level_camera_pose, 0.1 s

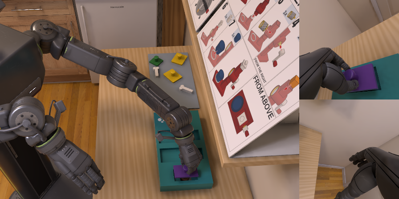R -158 680 356, 0 100 0, 87 0 -49, 81, tips 13 -10 103, 18 89 104, 3 90 105, -11 90 102, -24 88 86. L 128 1007 545, -1 100 1, -48 -1 88, 7, tips 13 -25 104, 13 -52 106, 6 -37 57, -9 -35 51, -18 -34 46. Base. Camera 1093, 0 76 65, 100 0 0
R460670339500600500587500451081t500500500i500500500m500500500r500500500l500500500 L532752386499600501452499588007t500500500i500500500m500500500r500500500l500500500 B500500500

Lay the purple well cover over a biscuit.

L532754385500600500452500588000t500497499i500503499m500500501r500500501l500500501
